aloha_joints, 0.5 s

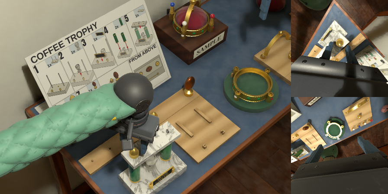R joints 129 62 -111 94 -72 103 -150, 743 -494 1096, 0 0 -100, 0 -100 0, 110. L joints 109 37 -90 123 -72 91 -142, 581 42 974, 0 0 -100, 74 67 0, 40. Torso joints 466. Camera 17 292 1935, 56 -28 -78, -44 -90 0
[1.906, 0.647, -1.576, 2.140, -1.250, 1.592, -2.475, 0.37, 2.255, 1.086, -1.929, 1.634, -1.251, 1.801, -2.613, 1.00, 0.466]

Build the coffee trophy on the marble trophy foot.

[1.945, 0.528, -1.669, 1.980, -1.254, 1.528, -1.787, 0.37, 2.255, 1.085, -1.929, 1.633, -1.251, 1.801, -2.613, 1.00, 0.466]
